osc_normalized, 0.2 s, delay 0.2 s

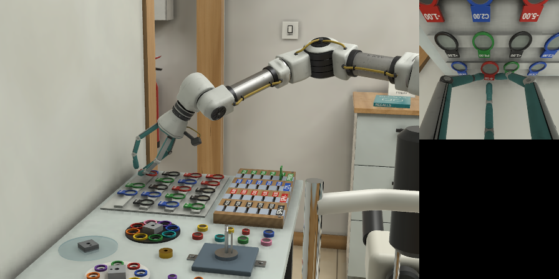R 882 -186 49, 59 2 -81, 36 89 29, 20, tips 0 -18 199, 15 11 199, -11 6 198. Base. Camera 244 1353 542, 26 -93 -24, -96 -27 0

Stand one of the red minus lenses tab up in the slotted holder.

[-0.254, 0.107, 0.005, -0.002, -0.059, 0.012, 0.93, 0.000, 0.000, 0.000, 0.000, 0.000, 0.000, 0.000, 0.000, 0.000, 0.000, 0.000, 0.000]
